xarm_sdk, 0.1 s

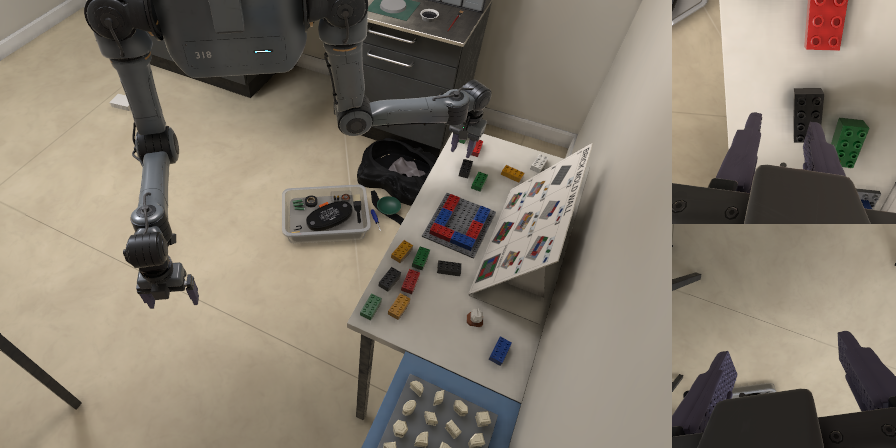R 469 -206 119, 0 0 -100, 0 -100 0, 94. L -20 630 72, 1 0 -100, 61 79 0, 40. Base. Camera 1117 143 1193, -62 5 -79, 9 100 -1
right.set_servo_cartesian([468.7, -205.9, 118.9, -180.0, 0.0, 0.0])
right.set_gripper_position(850)
left.set_servo_cartesian([-20.0, 629.7, 72.1, 179.8, 0.4, 142.5])
left.set_gripper_position(364)
base.move(0.0, 0.0, 0.0)

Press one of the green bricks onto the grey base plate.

right.set_servo_cartesian([468.9, -205.6, 118.8, -180.0, 0.0, 0.0])
left.set_servo_cartesian([-79.9, 652.3, 73.1, 180.0, 0.0, 141.5])
base.move(0.0, -0.2, 0.0)
